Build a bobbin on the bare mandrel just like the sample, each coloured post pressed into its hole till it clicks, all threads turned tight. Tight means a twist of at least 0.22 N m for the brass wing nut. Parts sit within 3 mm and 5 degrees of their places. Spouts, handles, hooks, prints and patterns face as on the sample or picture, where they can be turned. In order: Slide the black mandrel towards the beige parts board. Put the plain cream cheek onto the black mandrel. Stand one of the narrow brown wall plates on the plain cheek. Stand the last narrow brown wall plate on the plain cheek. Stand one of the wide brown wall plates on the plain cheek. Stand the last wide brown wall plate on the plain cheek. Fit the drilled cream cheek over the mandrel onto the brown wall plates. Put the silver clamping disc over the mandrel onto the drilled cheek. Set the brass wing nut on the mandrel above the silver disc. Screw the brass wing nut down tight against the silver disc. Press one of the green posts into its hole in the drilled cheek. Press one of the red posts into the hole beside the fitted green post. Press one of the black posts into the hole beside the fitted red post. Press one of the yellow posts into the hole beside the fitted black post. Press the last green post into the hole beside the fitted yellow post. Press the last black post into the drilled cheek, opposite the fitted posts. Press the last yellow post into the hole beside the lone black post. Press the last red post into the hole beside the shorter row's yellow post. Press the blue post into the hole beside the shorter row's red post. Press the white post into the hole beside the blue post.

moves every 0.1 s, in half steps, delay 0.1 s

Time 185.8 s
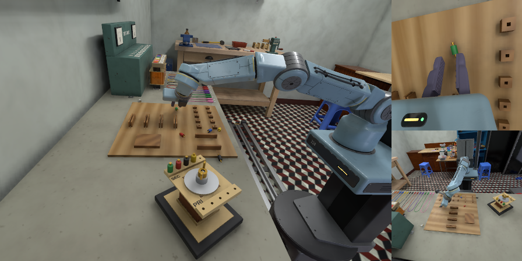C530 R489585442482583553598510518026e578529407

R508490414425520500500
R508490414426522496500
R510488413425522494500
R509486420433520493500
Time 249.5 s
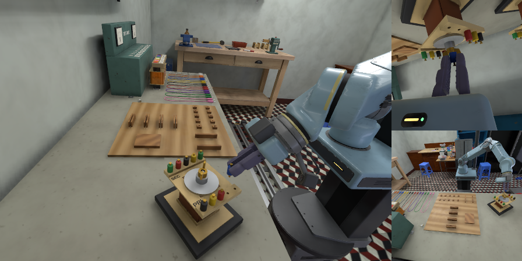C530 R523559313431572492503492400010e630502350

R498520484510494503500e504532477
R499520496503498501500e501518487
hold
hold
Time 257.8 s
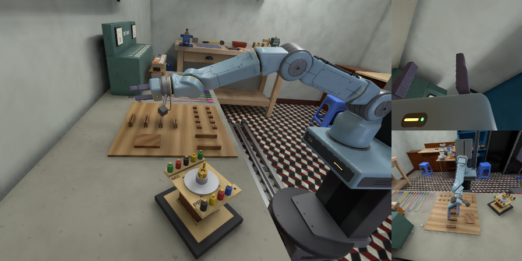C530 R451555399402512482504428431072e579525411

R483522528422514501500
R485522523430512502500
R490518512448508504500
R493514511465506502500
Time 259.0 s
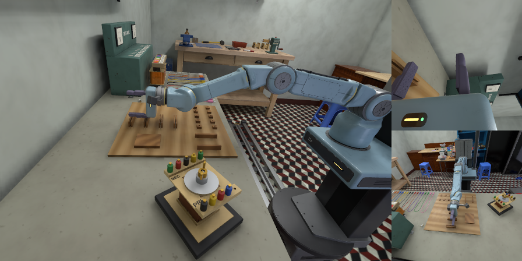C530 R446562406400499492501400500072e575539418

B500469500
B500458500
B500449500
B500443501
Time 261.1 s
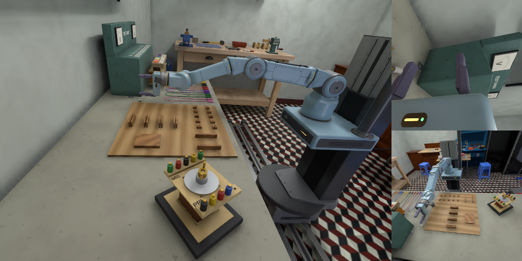C530 R439564466400499492501400500072e569546477

R494516502
R498508501
hold
hold
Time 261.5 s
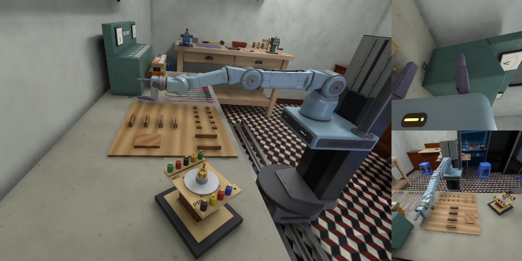C530 R438568466400498492502400501072e569556477

hold
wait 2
R500502500
R500504500
R500504500
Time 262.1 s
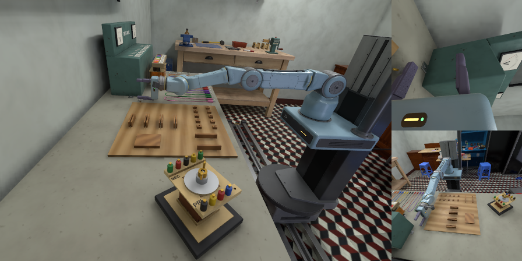C530 R438569466400498492502400501072e569557477

R500504500
R500504500
R500504500
R500502500
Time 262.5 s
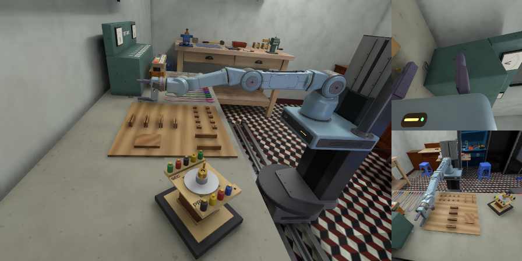C530 R438570466400498492502400501072e569558477

R500504500
R500504500
R500504500
hold
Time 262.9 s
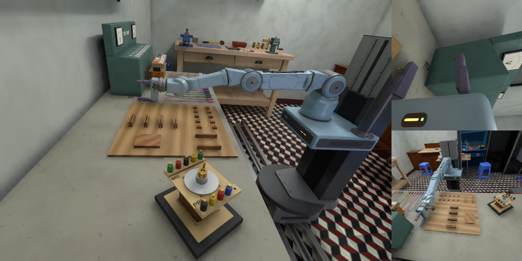C530 R438570466400498492502400501072e569558477

R500506500
R500500500
hold
hold
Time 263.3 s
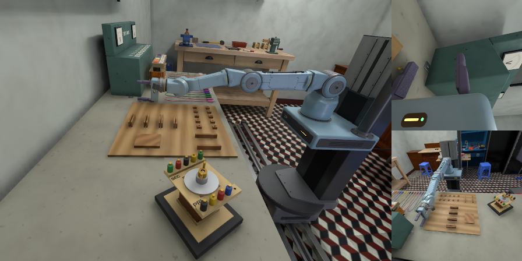C530 R438570466400498492502400501072e569559477

hold
hold
hold
R499502498
R499504498
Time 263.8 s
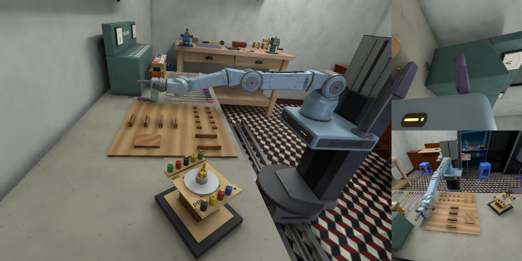C530 R438570466400498492502400501072e569558477

R501504502
R503504503
R506504504
R508504505
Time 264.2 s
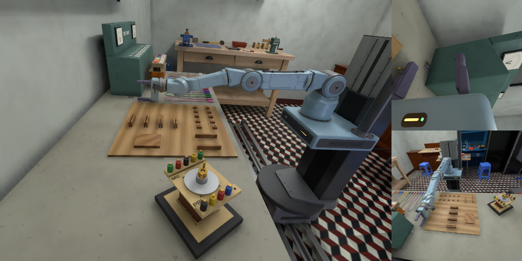C530 R438571466400498492502400501071e569557477

R508504505500500500500
R508504505
R508504505
R508504504
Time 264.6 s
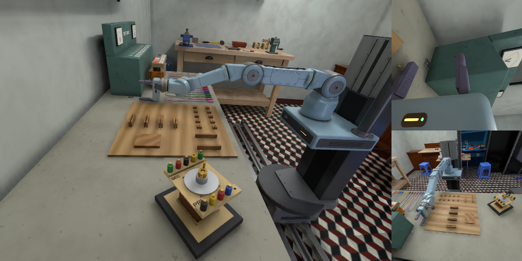C530 R440571467400497492503400501071e569550478

R503500503
R503496501
R501490502
R500486500
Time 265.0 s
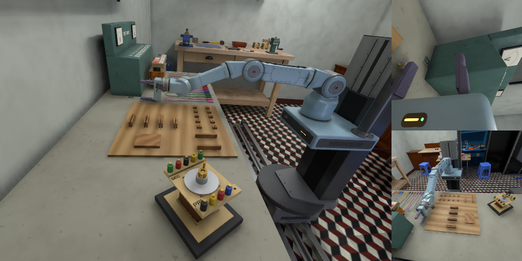C530 R441570468400498492502400501072e569546479

R500490500
hold
hold
R492500496
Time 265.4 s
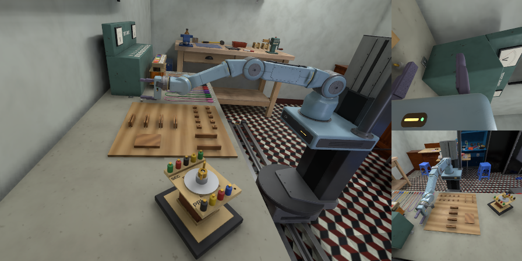C530 R441569468400498492502400501072e569545479

R486502492
R486506490
R489504493
R494508496499502498500
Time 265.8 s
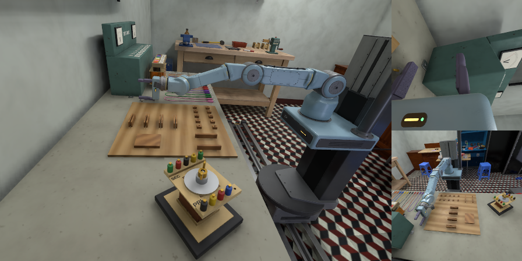C530 R439569467400498492502400501072e569552478

R499512498
R502508499500500500500
R501506504
R505504507
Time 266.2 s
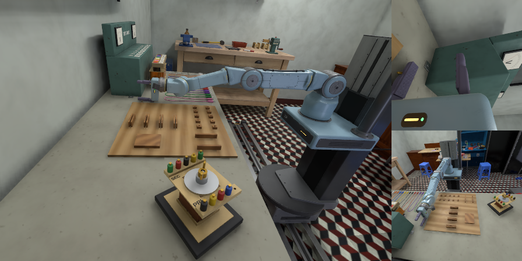C530 R438571466400498492502400501071e569556477

R510504509
R515504512
R515504512
R515504512
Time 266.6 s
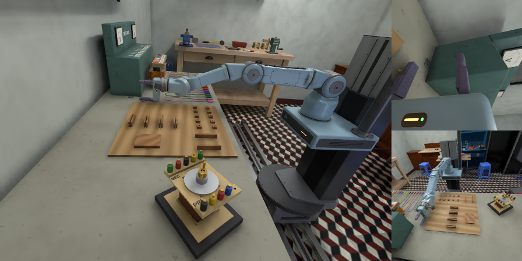C530 R440571468400498492502400501071e569549478

R514504510
R512504508
R509504507
R506498504
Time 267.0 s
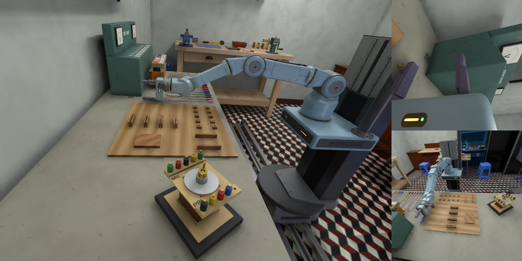C530 R443571470400498492502400501071e570542481

R503494503
R501492502
R500490500
R500492500
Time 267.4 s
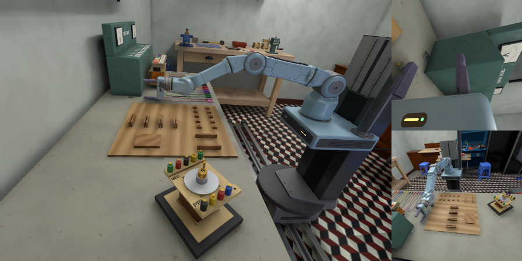C530 R444570470400498492502400501072e570539481

hold
hold
hold
R490500497501500497500
